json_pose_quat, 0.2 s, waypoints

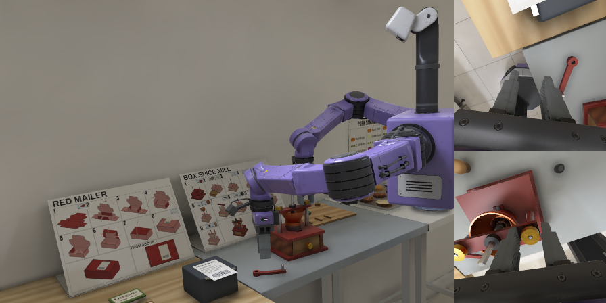R 436 20 167, -1 0 -100, -57 -82 0, 33. L 414 378 112, 0 0 -100, 60 -80 0, 34. Base. Camera -137 1360 568, 55 -82 -15, -84 -54 -7
{"right": {"position": [0.436, 0.020, 0.167], "rotation": [0.002, 0.955, -0.296, -0.003], "gripper": 0.033}, "left": {"position": [0.414, 0.378, 0.112], "rotation": [0.000, 0.949, 0.314, 0.002], "gripper": 0.034}, "base": [0.000, 0.000, 0.000]}

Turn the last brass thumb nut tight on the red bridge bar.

{"right": {"rotation": [0.002, 1.000, -0.021, -0.002]}, "left": {"position": [0.414, 0.378, 0.113]}}
